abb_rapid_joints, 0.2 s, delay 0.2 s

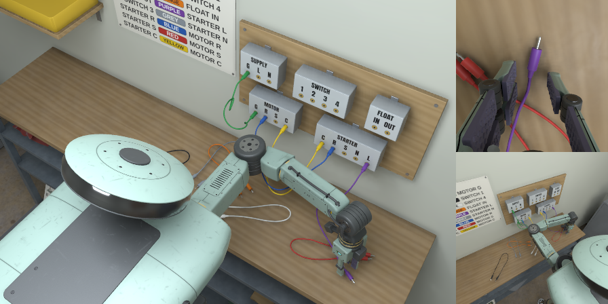R joints -7 89 83 113 -90 -93 0, 526 -365 37, 1 -8 -100, -96 28 -4, 34. Torso joints 621. Base. Camera -238 -488 1410, 52 37 -77, 56 -83 -1
MoveAbsJ [-6.7,88.5,82.6,112.8,-89.5,-93.1,0.2], vmax, fine, tool0;
g_MoveTo 34.0;
Set_torso [620.7];
Set_base [0.0,0.0,0.0];

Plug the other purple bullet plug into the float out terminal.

MoveAbsJ [-6.5,89.2,81.2,112.5,-90.7,-94.2,0.2], vmax, fine, tool0;
Set_base [0.0,0.1,0.0];
